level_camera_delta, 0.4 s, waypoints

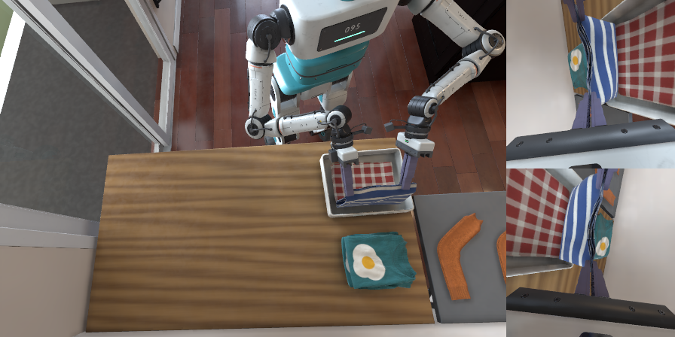R 259 924 204, 20 62 -76, 6 -78 -63, 4. L 444 925 223, -5 62 -78, -6 78 63, 5. Base. Camera 1899, -7 95 30, 100 7 0

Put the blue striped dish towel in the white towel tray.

R496582595517506501501 L498581585517506501501 B500500500
